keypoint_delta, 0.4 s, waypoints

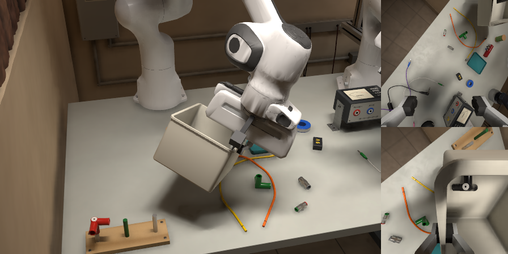R 101 579 806, -36 93 -2, -84 -32 43, 3. L 470 459 888, -43 90 -5, -71 -31 63, 80. Camera 759, -1 55 84, 100 1 0

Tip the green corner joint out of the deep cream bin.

R488505487516504525523508520 L499500500502500500501499499
